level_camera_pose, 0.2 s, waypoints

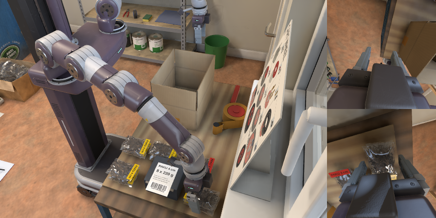R 76 839 452, 16 98 -12, -42 -4 -91, 94. L 140 664 1184, 6 100 -3, -36 0 -93, 60. Base. Camera 896, -4 69 72, 100 6 0
R519710363516598488458496409094 L535666546506600497464500407060 B500500500

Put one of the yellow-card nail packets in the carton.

R519710363517598488458496409094 L535666546506600498464500407060
